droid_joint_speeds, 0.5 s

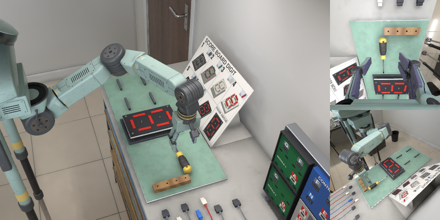R joints -11 115 88 80 67 101 21, 704 -275 158, 0 9 -100, -100 2 0, 70. Torso joints 619. Base. Camera 333 -1082 1115, 26 69 -67, 94 -34 0

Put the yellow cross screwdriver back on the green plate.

done
